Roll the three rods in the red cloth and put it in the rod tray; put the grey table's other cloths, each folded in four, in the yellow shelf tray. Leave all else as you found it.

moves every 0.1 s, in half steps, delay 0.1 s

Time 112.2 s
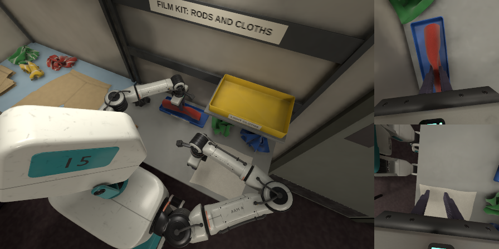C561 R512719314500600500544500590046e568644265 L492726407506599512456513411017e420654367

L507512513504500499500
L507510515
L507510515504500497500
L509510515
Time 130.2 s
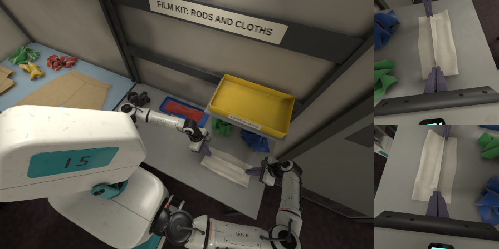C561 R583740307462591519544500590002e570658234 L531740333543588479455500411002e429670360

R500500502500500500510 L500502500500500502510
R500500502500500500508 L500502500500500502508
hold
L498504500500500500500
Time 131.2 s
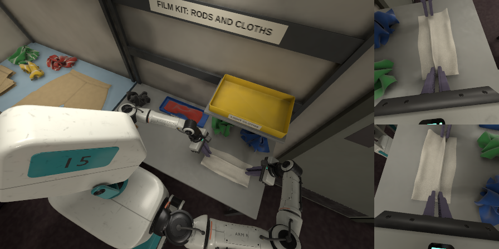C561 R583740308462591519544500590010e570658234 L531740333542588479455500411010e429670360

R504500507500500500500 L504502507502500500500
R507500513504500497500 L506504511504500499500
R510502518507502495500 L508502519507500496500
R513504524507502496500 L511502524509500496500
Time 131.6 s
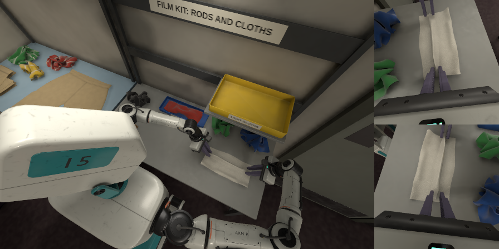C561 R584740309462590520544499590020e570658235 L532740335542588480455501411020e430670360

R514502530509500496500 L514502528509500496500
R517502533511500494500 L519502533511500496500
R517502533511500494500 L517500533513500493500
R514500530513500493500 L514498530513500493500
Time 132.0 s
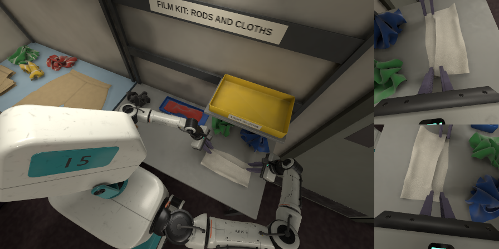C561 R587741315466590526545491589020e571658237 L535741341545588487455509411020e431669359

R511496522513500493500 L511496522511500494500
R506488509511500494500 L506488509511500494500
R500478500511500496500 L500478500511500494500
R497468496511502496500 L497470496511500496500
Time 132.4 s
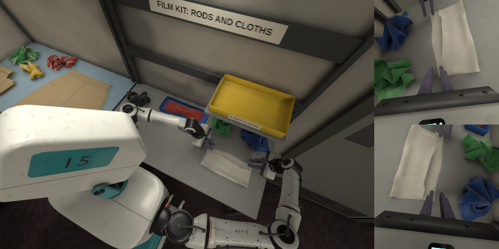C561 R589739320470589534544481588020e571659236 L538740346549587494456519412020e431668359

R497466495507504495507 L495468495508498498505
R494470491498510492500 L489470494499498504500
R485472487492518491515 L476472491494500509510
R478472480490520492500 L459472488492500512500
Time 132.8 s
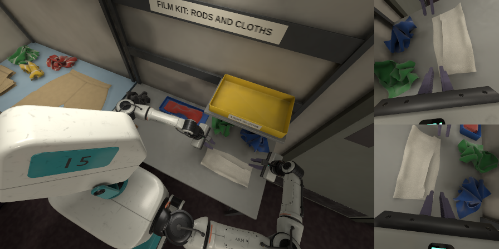C561 R588733319475589539546475585020e569657228 L536733345550587499457524413020e430663361

R472474471490520492522 L446474484492498512505
R464476464490520492500 L431476483492498512500
R457476460488520492508 L420476479492500512505
R453474456488520492500 L410474477492500512500
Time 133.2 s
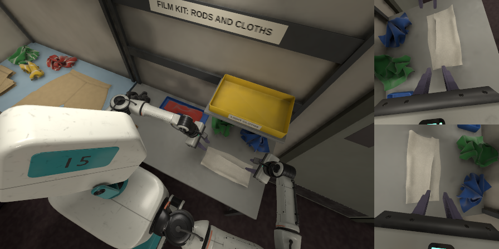C561 R582727313488593536557477579042e566657218 L525727341543590494456515412035e424658365

R458480462491516494500 L418480478494500509500
R477490478 L455490487497500507500
R495500493498502500500
R500502500 L502502500498500502500
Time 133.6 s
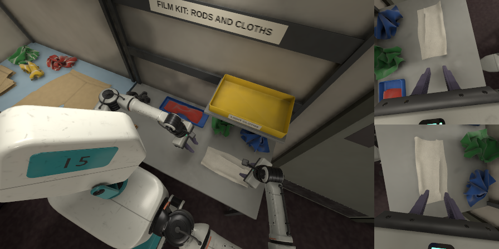C561 R574722305497595531565479573050e563658211 L509723338538592491456510411040e414654370

hold
R502506502496496501497
R515520505489488496500
R526534509482482491500
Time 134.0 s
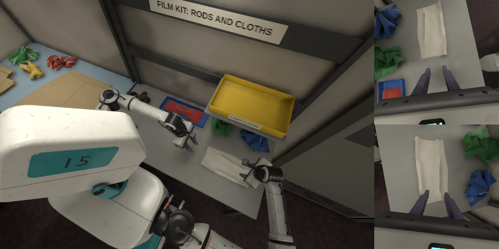C561 R574723305496595530564480574050e563658212 L509723338537593491455509411040e414654370

R526536509480480490500
R522534508479480488493
R518532507481480487500e515490554 Le500500498
R514532507484482491500e510490551
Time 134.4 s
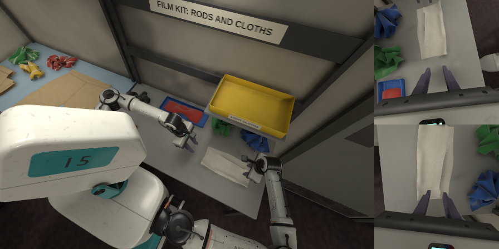C561 R580731307499599515552488585040e568657223 L509723338537593491455509411040e414654370

R512532508487490496500e507496546
R507532507488498502500e507500544
R505526507491500504500
R503522504493500504500
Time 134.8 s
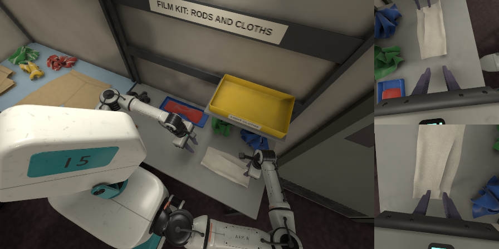C561 R582738309501600504544496590040e570655234 L509723337537593491455509411040e414654370

R500520502
R500518500
R500514500500500500500
R500510500
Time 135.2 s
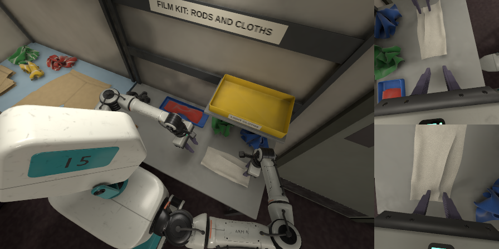C561 R582742309499600500544500590040e571656238 L509723338537593491455509411040e414654370

hold
hold
hold
R502500502500500500491
R504500501500500500481
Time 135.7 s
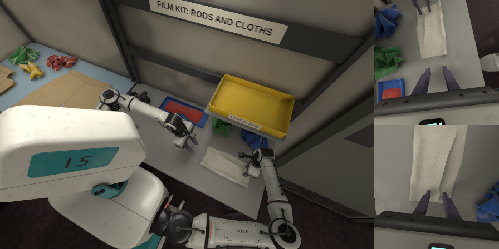C561 R582743309499600500544501590040e571656238 L509723338537593491455509411040e414654370

R505500503
hold
hold
R500500500500500500490
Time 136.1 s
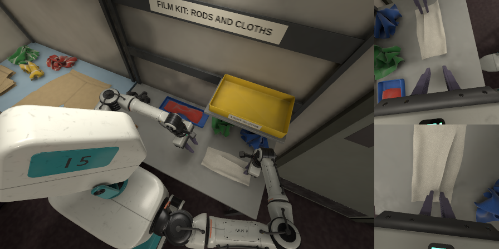C561 R583743310499600500544501590021e571656239 L509723338537593491455509411040e414654370

R502500502
hold
R500502500
hold
R500500500500500500497
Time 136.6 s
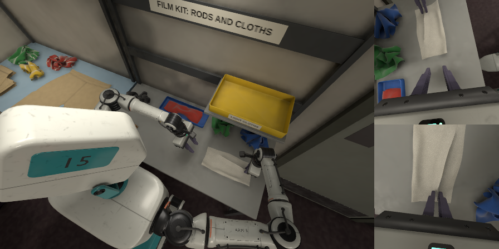C561 R583743310499600500544501590011e571656239 L509723338537593491455509411040e414654370

R500500500500500500497
hold
R500502500500500500497
hold
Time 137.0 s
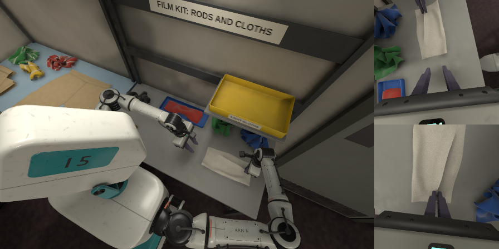C561 R583743310499600500544501590007e571656239 L509723338537593491455509411040e414654370

hold
hold
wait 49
R500488500504502497500
R502478500507502495500
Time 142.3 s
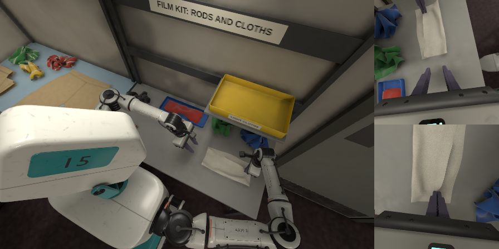C561 R583743310499600500544500590002e571656239 L509723338537593491455509411040e414654370

R502474502509500494500
R503476505509500494500
R506478509509500494500
R509480513509500496500
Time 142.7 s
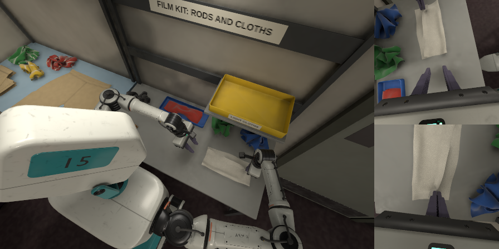C561 R584738311504600507545492589002e570656234 L509723338537593491455509411040e414654370

R510484518509500496500
R511490522509500496500
R510498520507500496500
R511504516505500497500
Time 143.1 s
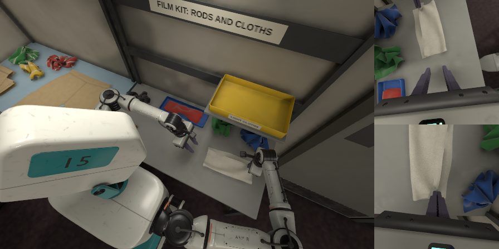C561 R586735315507599514544485588002e570655232 L509723338537593491455509411040e414654370

R509510515505500497500
R507514515505500497500
R507522513
R506526511504500499500
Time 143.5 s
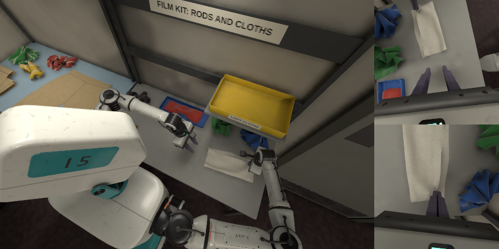C561 R588737318509598517544481588002e570656233 L509723338537593491455509411040e414654370

R505516507
R502504502
hold
hold
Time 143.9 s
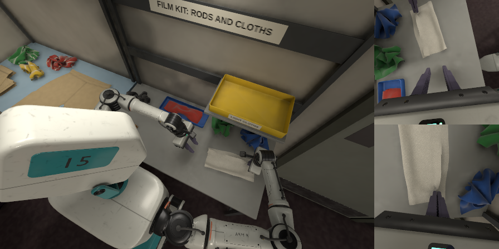C561 R589740319509598518544479588002e570657235 L509723338537593491455509411040e414654370

hold
R501500504500500500508
R501500506500500500518
R504500507
R504500507
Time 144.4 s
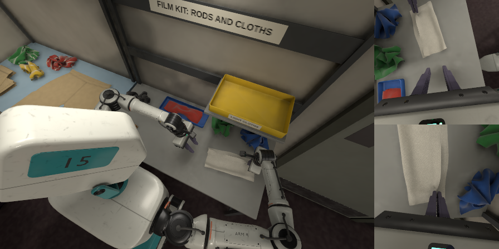C561 R589740320509598518544479588014e570657235 L509723338537593491455509411040e414654370

R504500511504500497500
R507500513507500495500
R507502513509500496500
R506500511509502496500 L498500500
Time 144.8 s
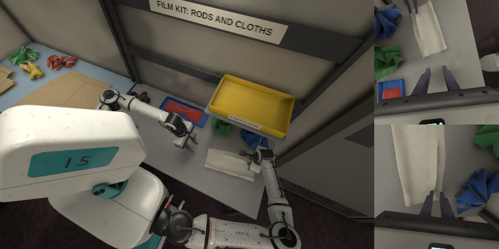C561 R590740322511597522543476587020e571657236 L509723338537593491455509411040e414654370

R498484502510510498500 L484496509499500504500
R491466494510518500500 L467490521498500509500
R485458489511522502500 L453486530498500511500e469482510
R482462489511522504503 L446488535498498511500e462482512
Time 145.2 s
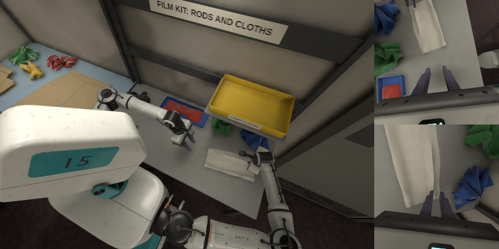C561 R589736322515595528551469580020e570657231 L504722341533594490455506411040e412654371

R482478489509524506500 L451490532500498508500
R480494490506528511506 L458494527501500506500
R480500492504530511500 L464496522501500506500
R480500492504530511504 L465496521501500506500
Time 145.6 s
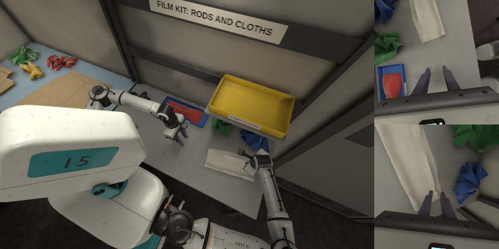C561 R585732320515594531567467566026e568657225 L494720347528596490456504410040e403651373

R478500492507530513500 L467496521501500506500
R476502493507530513503 L467496519501500506500
R476502494504530511500 L469496516
R476500494504530511503 L471498518501500504500
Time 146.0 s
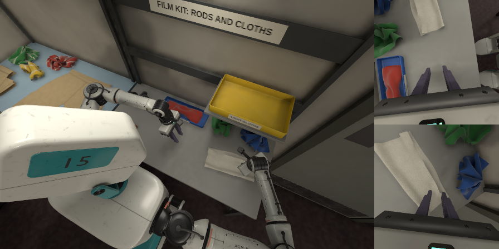C561 R580732318514594532583471547032e568657223 L487719351524597491456503410040e398650374

R475500495506528511500 L471498518501500506500
R475500495507528513503 L473498518501500506500
R475500495505530513500 L473498518501500506500
R475500497504530511503 L471498518501500506500
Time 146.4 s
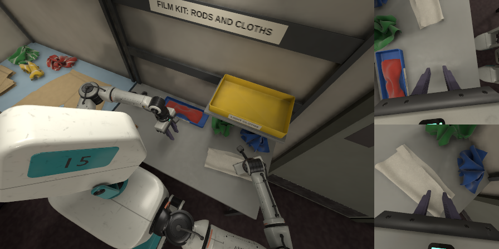C561 R575732317513594533594478526038e567657221 L481718355521597491455502411040e393649375

R477500496506530511500 L473498516501500504500
R477500498507530513503 L473496516501500504500
R478500500505530513500 L471496516501500506500
R478502500504530511503 L471498520501500506500
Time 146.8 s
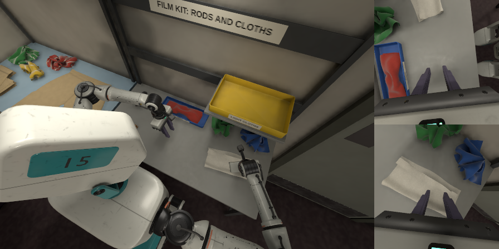C561 R570732317512593534599486502044e567657220 L474718359518598492455501411040e389648375

R478502500506528511500 L471498520501500504500
R480500502506528511503 L469496520503500504500
R482500504505530513500 L467496521503500505500
R483502505504528511500 L468496523501500506500
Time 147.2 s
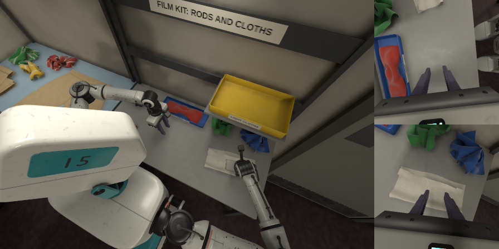C561 R565732317512593535598495480050e567658220 L468717363515599494455501411040e384648375

R485510509504518507500 L466496525501500506500e481490498
R488520513 L465494527503500505500e477486496
R493534516e507498527 L465494529504500507500e487492496
R493538518 L467496529e483496497
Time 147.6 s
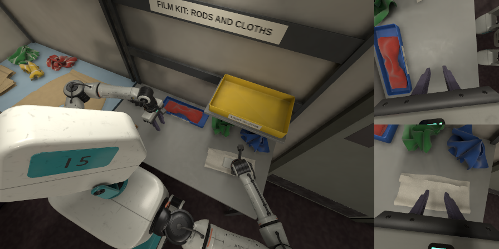C561 R562735319512593536595500469050e568658222 L460716369510599495455500411040e379646374

R496522513 L479498518501500504500e487496498
hold
L500500500
hold
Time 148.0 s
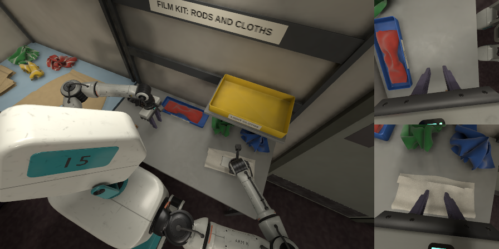C561 R561739321512593536595500469050e569657226 L457715372508600496455500411040e376645374

R500502500500500500503
R500506502
R503510504500498500506
R503512504
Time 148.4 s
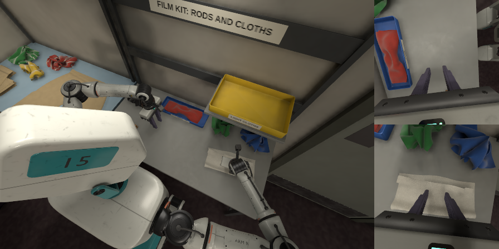C561 R562740322512593536595500469056e569658227 L457715372508600496455500411040e376645374

R503512504
hold
hold
hold
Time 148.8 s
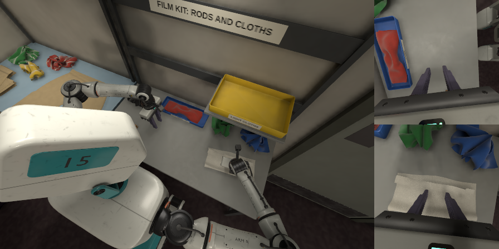C561 R562742322512593536595500470056e569658228 L457715372508600496455500411040e376645374

R500500500
R500502502
R500504502
R500504502
R500504502
R500504502
R500506502500500500492
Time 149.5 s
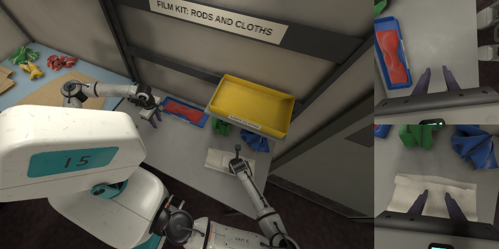C561 R562743323512593536595500470056e569658228 L456715372508600496455500411040e376645374

R500506502
R500506502498500500490
R503504504
R503504504500500500490
R503506504500500500490
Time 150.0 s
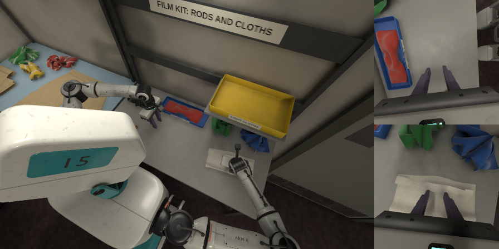C561 R562743323512593535595500470046e569658229 L456715372508600496455500411040e376645374

R502504502500500500490
R503504504
R503504505500500500490
hold
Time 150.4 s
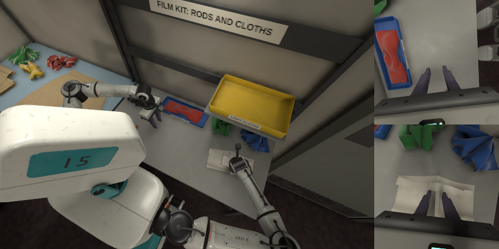C561 R563743324512593536595500470036e570658230 L456715372508600496455500411040e376645374

R501506504
R501506504500500500490
R503504504500500500490
R503506504498500500492
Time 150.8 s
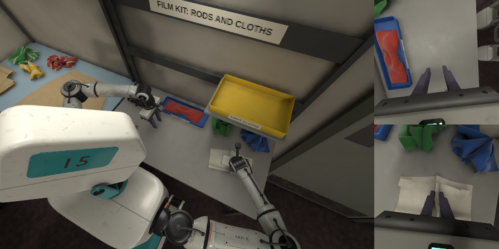C561 R563743325512592536595500470016e570658231 L456715372508600496455500411040e376645374

R503506504498500500492
R502506500500502500492
R502506500500502500495
R502506500500500500495
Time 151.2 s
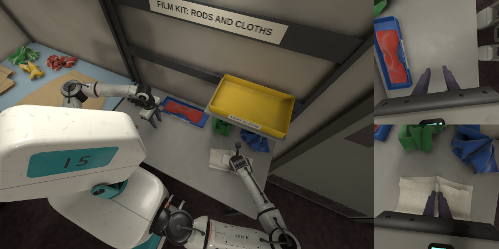C561 R563743326512593536595500470011e570658231 L456715372508600496455500411040e376645374

R502506498500500500495
R502506498500500500495
R502506498498500500495
R502506498498500500495
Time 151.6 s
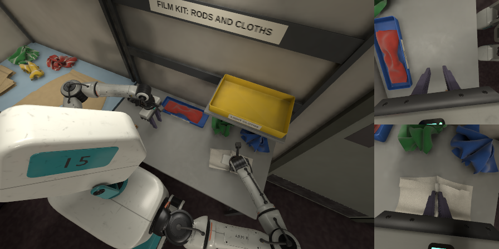C561 R563743326512592536595500470010e570658231 L456715372508600496455500411040e376645374

hold
hold
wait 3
R500486498
R499472496
